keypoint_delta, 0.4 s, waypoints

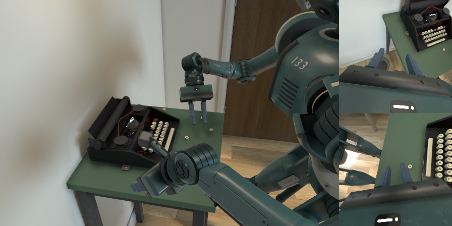R 86 576 762, 8 73 -68, -99 0 -12, 27. L -68 500 443, -51 71 48, 70 1 72, 60. Base. Camera 1444, -2 58 82, 100 3 0

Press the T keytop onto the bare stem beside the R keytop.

R538517523516497505518498495 L500500500 B500500500
